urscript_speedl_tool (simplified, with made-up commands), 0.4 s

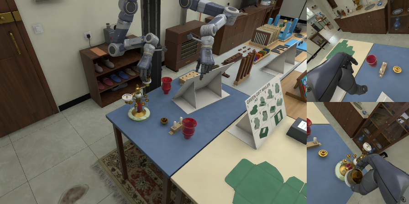R -46 674 1095, 1 100 -1, -44 0 -90, 42, tips 14 16 124, 24 73 125, 6 73 125, -10 43 56, -22 41 51. L 255 574 967, -18 98 -2, -8 0 100, 48, tips 15 -4 124, 15 -89 125, 6 -44 74, -10 -40 66, -21 -40 59. Base. Camera 917, 0 63 78, 100 0 0

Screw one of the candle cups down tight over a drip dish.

right: speedl(in_tool([-0.002, -0.002, 0.001, -0.01, 0.00, 0.94]), a=5)
right: rq_move(183)
right: set_thumb([0.000, 0.000, 0.000])
right: set_index([0.000, 0.000, 0.000])
right: set_middle([0.000, 0.000, 0.000])
right: set_ring([0.000, 0.000, 0.000])
right: set_little([0.000, 0.000, 0.000])
left: speedl(in_tool([0.000, 0.000, 0.000, 0.00, 0.00, 0.00]), a=5)
left: rq_move(127)
left: set_thumb([0.000, 0.000, 0.000])
left: set_index([0.000, 0.000, 0.000])
left: set_middle([0.000, 0.000, 0.000])
left: set_ring([0.000, 0.000, 0.000])
left: set_little([0.000, 0.000, 0.000])
set_base([0.000, 0.000, 0.000])
